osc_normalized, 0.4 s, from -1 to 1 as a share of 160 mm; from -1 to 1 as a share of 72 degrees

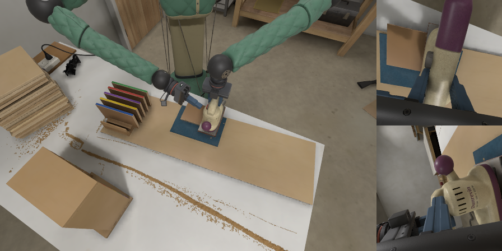R 816 -10 973, 61 76 -22, -14 -17 -98, 0. L 793 64 961, 1 1 -100, 44 90 1, 34. Base. Camera 1306 -76 1669, -49 1 -87, 8 100 -3

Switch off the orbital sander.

[-0.024, -0.045, 0.000, 0.000, 0.000, 0.000, 0.99, -0.020, -0.048, 0.001, 0.000, 0.000, 0.000, 0.56, 0.000, 0.000, 0.000]
